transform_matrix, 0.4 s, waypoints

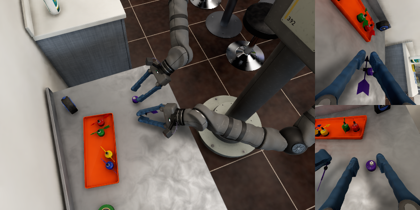R 694 -164 63, 80 0 -60, -3 -100 -5, 45. L 727 -54 75, 69 -57 -43, -8 -66 74, 10. Camera 828 273 884, -21 -38 -90, -89 45 1
right matrix: 0.604 -0.032 0.797 0.694 -0.059 -0.998 0.004 -0.164 0.795 -0.049 -0.605 0.063; gripper: 0.045
left matrix: 0.716 -0.084 0.693 0.727 0.479 -0.663 -0.575 -0.054 0.508 0.744 -0.435 0.075; gripper: 0.010

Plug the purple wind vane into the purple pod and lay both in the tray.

right matrix: 0.688 -0.079 0.721 0.626 -0.235 -0.965 0.118 -0.132 0.686 -0.251 -0.683 0.119; gripper: 0.023
left matrix: 0.692 0.119 0.712 0.704 0.685 -0.422 -0.594 -0.093 0.230 0.899 -0.374 0.084; gripper: 0.009
